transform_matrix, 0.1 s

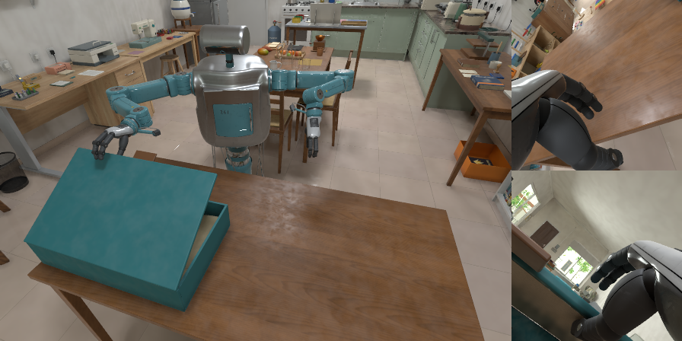R 695 -386 1085, 72 -27 -64, 60 -22 77, 55, tips 15 12 124, 21 81 125, 4 81 125. L 482 332 950, 0 -1 -100, -100 0 0, 57, tips 15 -11 124, 21 -83 125, 4 -83 125. Base. Camera 1465 87 1592, -80 1 -60, 3 100 -2
right matrix: 0.343 0.601 0.722 0.695 0.939 -0.215 -0.267 -0.386 -0.005 0.770 -0.638 1.085; gripper: 0.055; thumb: 0.015 0.012 0.124; index: 0.021 0.081 0.125; middle: 0.004 0.081 0.125
left matrix: -0.005 -1.000 -0.002 0.482 -1.000 0.005 -0.007 0.332 0.007 0.002 -1.000 0.950; gripper: 0.057; thumb: 0.015 -0.011 0.124; index: 0.021 -0.083 0.125; middle: 0.004 -0.083 0.125
base: 0.000 0.000 0.000

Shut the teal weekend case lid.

right matrix: 0.344 0.595 0.726 0.687 0.939 -0.219 -0.266 -0.383 0.001 0.773 -0.634 1.071; gripper: 0.054; thumb: 0.015 0.013 0.124
left matrix: -0.005 -1.000 -0.001 0.482 -1.000 0.005 -0.007 0.332 0.007 0.001 -1.000 0.951; index: 0.021 -0.082 0.125
